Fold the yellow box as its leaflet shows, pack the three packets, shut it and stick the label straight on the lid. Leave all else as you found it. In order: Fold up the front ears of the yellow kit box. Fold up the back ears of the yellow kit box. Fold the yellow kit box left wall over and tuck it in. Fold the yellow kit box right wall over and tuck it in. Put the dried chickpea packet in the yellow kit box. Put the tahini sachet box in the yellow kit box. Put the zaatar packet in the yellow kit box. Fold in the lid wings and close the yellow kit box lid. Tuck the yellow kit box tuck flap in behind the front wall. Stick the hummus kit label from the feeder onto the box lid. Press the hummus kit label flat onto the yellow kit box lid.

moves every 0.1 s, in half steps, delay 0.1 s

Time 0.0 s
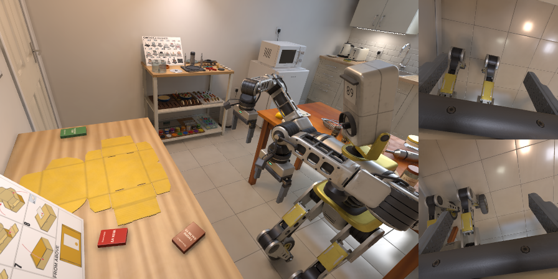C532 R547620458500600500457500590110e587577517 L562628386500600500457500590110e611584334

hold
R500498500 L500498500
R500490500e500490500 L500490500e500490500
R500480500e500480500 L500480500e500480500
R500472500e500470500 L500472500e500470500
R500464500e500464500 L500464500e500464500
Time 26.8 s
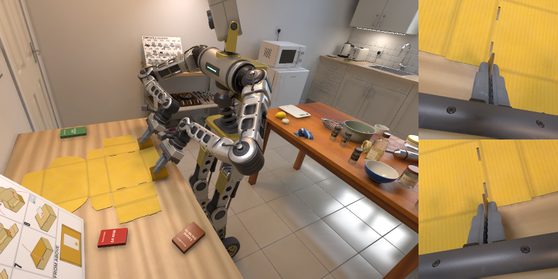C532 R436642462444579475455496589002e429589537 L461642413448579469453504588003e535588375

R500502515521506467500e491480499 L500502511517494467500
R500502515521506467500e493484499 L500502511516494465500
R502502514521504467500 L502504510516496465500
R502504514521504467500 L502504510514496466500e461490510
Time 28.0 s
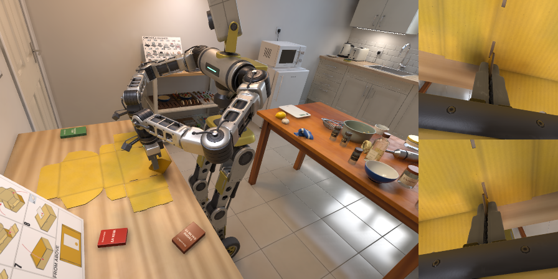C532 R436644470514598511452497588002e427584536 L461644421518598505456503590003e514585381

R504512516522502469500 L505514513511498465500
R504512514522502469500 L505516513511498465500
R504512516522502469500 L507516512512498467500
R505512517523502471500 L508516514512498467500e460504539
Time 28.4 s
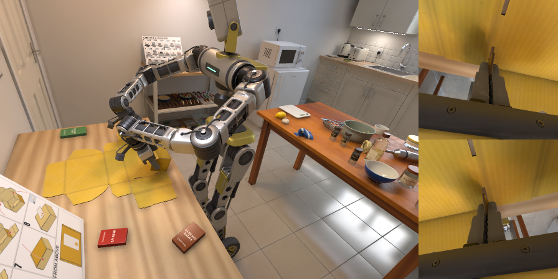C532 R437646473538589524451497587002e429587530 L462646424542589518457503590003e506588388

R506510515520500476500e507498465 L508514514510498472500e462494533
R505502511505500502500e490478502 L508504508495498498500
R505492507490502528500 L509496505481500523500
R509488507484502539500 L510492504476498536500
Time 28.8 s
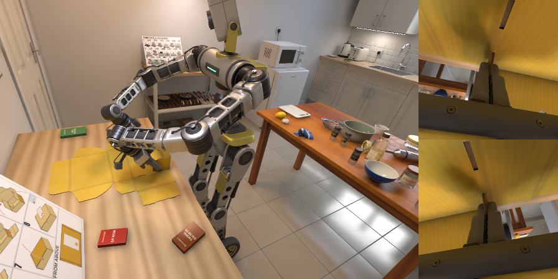C532 R438648475551580531451498587002e429587526 L463648426555580524457502590003e501588392

R509488507485500541500 L510492504476498536500
R509490507484500539500 L510492504476498536500
R509490507484502539500 L512494504476498536500
R509490507484502539500 L512494504476496536500
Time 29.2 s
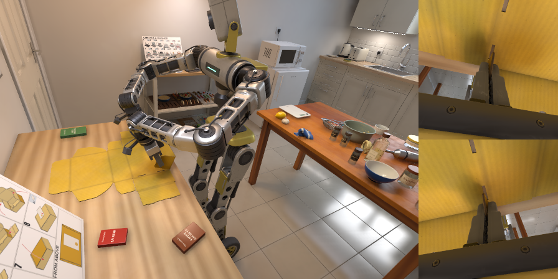C532 R440645477525595517452497588002e426583539 L466645428529595511457503590003e510585383

R509492507483502537532 L512494504476496536532
R509494505487502531500 L510496504480496530500
R508490503491502525500 L509492505484496524500
R507470501495502515500 L506470504491498515500e501482493
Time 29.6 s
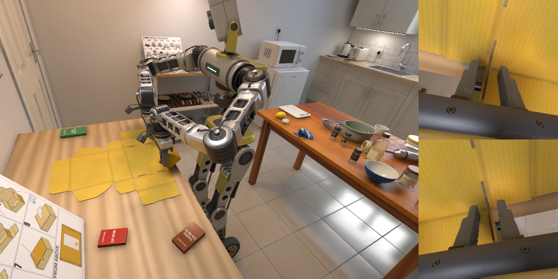C532 R443643478498600504454496588034e426581546 L468643429503600496455505589035e517584379

R503448501497500503516 L501446502498500505516
R481436497499500498500 L486434487502500499500
R457438496500500496500 L472438469504500498500
R430460493498500494500 L456462447506500500500
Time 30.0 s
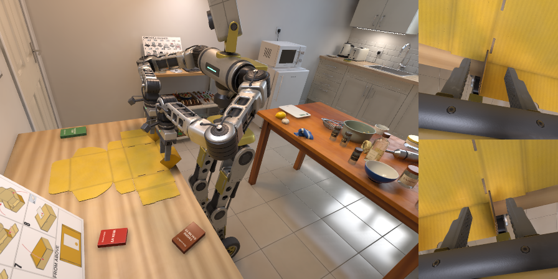C532 R442633478491600501454495589050e425577547 L468633428496600493454505588051e517578377

R410486492497500493500 L443486431508500499500
R403498491496500491500 L438498424508500499500
R401498492495500493500 L435498423509500501500
R404498493495500493500 L438498424509502501500
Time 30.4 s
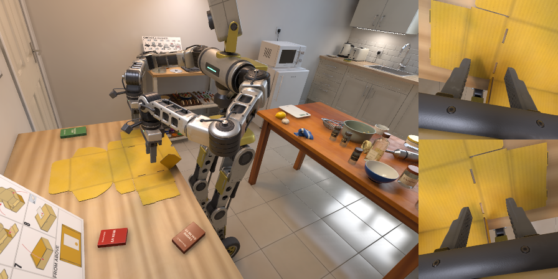C532 R424628477497600499454500589050e424573549 L456628414497600499453500589051e518575375

R408498493495500493500 L441498427506502500500
R423500493496498495500 L451500440504500500500e482490508
R444500495 L465500458504500500500e483490507
R471498497 L482498477
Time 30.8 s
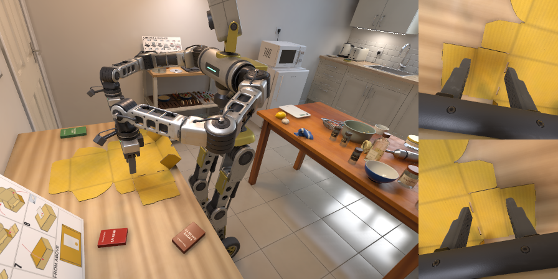C532 R404627475503600495454505589050e424572547 L443628399498600505454495589051e514573377

hold
R500500500 L500500500
R500502500500502500500
hold
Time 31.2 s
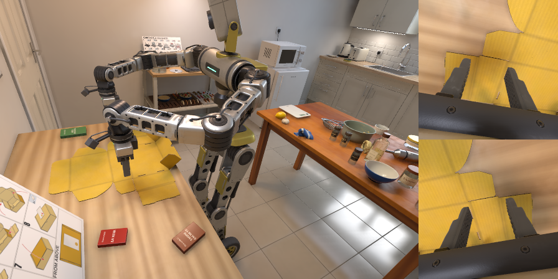C532 R400627475502600495454506588050e424572545 L441627396498600506454494589051e513573378

R502504499 L500504500
R501518497 L499518503
R501534497 L495534504
R502540495 L495542504
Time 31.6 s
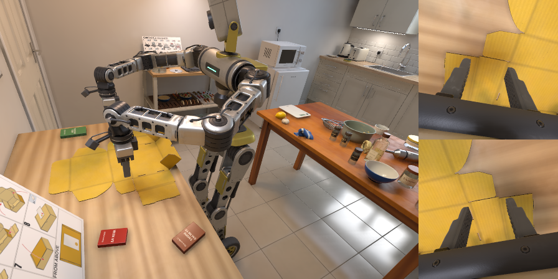C532 R400630474503600495454506589050e424574545 L441630396498600506454494589051e512574378

R502540495 L495542504
R502542495 L495540504
R500542496 L495542504
R502542495 L496542506
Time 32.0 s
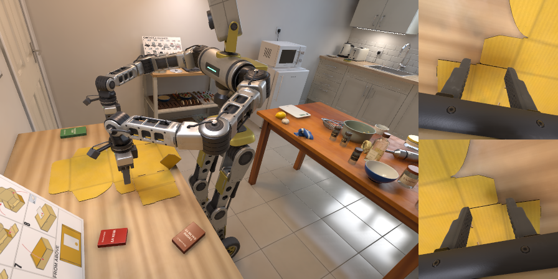C532 R401638473503600495455506589050e425577543 L440638397498600506454494589051e512577380

R502542495e503512492 L496542506
R502542495 L495540504
R501540493 L495540504
R501536493 L494536507
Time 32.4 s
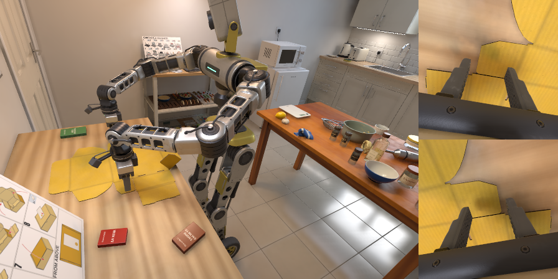C532 R401647472503600495454506589050e426580541 L439647398498600506454494589051e510582382

R503528492 L495530509
R506516489 L494518511
R507506486 L493504514
R504502490 L492502512501502502500
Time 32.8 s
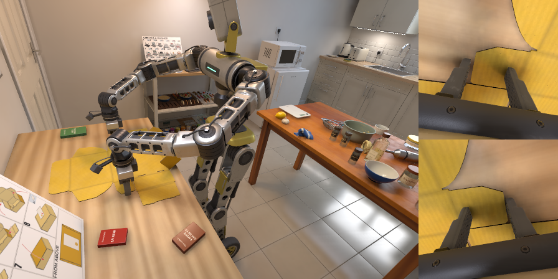C532 R402654470503600495454506589051e427584539 L438654400498600505454495589051e509585384

L495502509
R503500492497500499500
hold
L495500509
R503494492 L495494509
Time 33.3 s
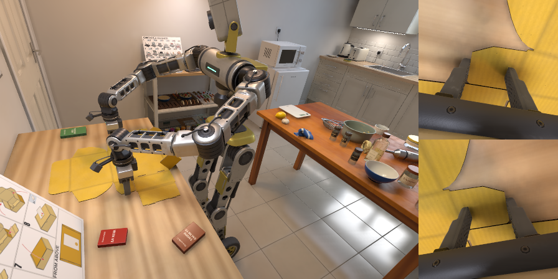C532 R402654470502600496455505589051e427584538 L438654400498600504454495589052e508585385

R503486492 L495488509
R505480491 L495480509e496484495
R507476491 L496476510e496484495
R508474488 L495474513
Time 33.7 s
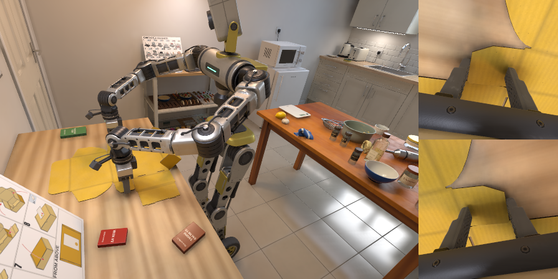C532 R402651470502600496455505589051e426583538 L437651400498600504454495589052e508583384

R509474485 L492472516
R509474481 L491472519
R510474478 L490472522
R511474476 L489476524
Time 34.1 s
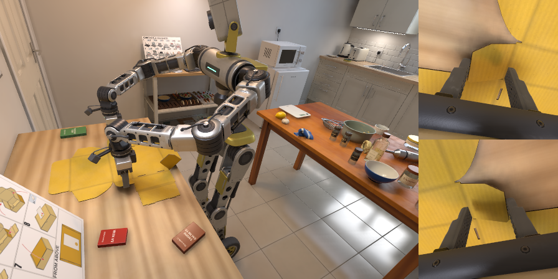C532 R403645468502600496455504589051e426580537 L436645403498600504454496589052e507580384

R512480478 L488480522
R505500491 L495500509
R497522508 L504522494
R493534514 L507532486
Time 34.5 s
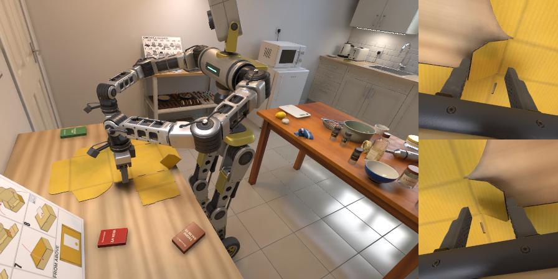C532 R404643467502600496455505589051e425579536 L436643404498600504454495589052e506580384

R493532514 L507532486
R494520516492500497500 L507520486508500503500
R492510516487500495500 L508510484513500505500
R493514514481500491500 L507512486519500509500
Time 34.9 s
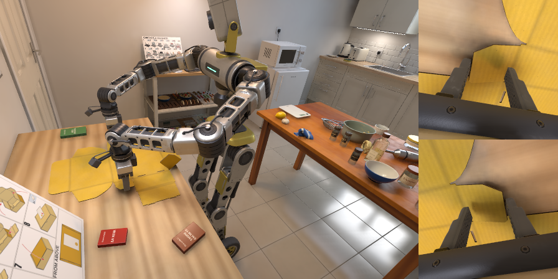C532 R402648470503600492455509589050e426582540 L438648400496600508455491589051e509582383

R498520505477500486500e507512532 L502520495523500514500
R505514491477500486500 L495514509522500512500
R510498478481500491500 L490498522520500511500
R512478478489500494500 L488478522513500505500
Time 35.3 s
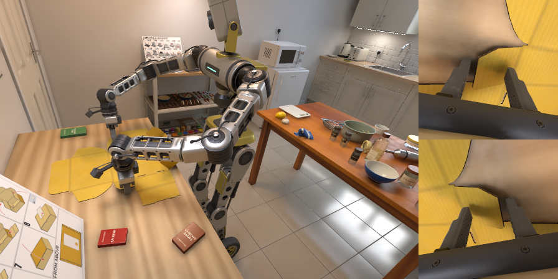C532 R402651470513596476457527586050e427585546 L437651400488596524456473586051e515586381

R510462478495500498490 L491464519504500500490
R514460470 L485460530
R521468461500500500484 L480468541500500500484
R527482450 L473482550e471490514
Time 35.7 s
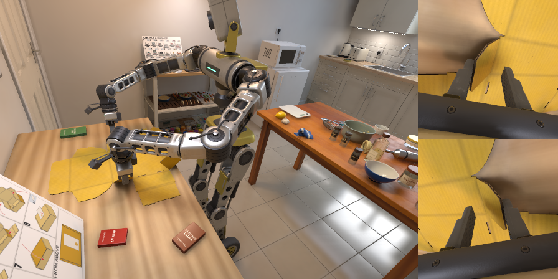C532 R405644464514595472457531585033e427583545 L435644406486595528457469585033e514585381

R530498442 L469498556
R529518445 L471516555
R527530450 L474530552
R519540464 L481538538
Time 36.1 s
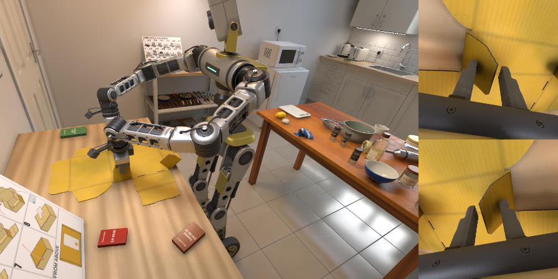C532 R411644452514595473457531585033e427584536 L428645418487595528457469585033e506584386

R511540476 L487538525
R506524489 L494526511
R501504497500500500500 L499506503
R498486505504500500500e493484499 L504486494497500497500
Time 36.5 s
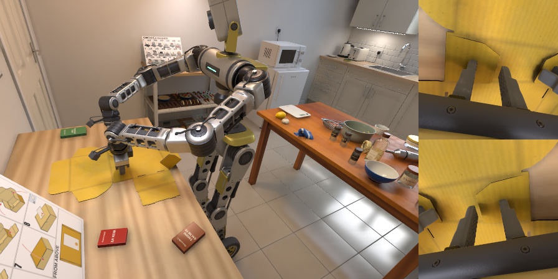C532 R413650448514595473457530585033e429588530 L426650423487595527457470585033e503588391

R494468516513500499500 L511468485494500490500
R489466526522498500500 L516466476488502481500
R487476531530498498494 L516476471483502475494
R487486531533498497500 L516486471483502470500
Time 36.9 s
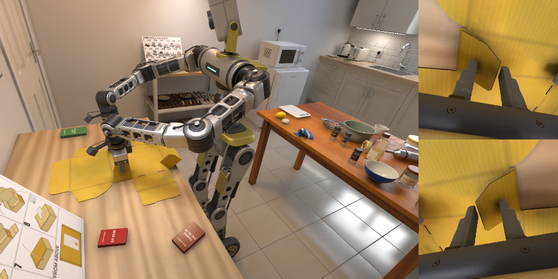C532 R412645452514598485456520588033e427583529 L429645419497598520455480587031e501584390

R490494532534496494500 L521494472487504469500
R491500534534496492500 L523500473487504469500
R492502532531496491500 L521502474488504470500
R495500519519496494500 L512500486492504482500
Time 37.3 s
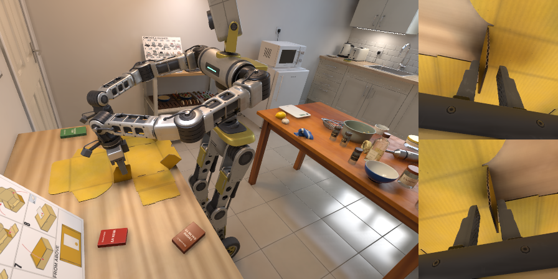C532 R409644459519598511455499589027e428579520 L433644413520597509455501589027e493580396

L505500496
hold
R500500500500500500474 L500500500500500500474
hold
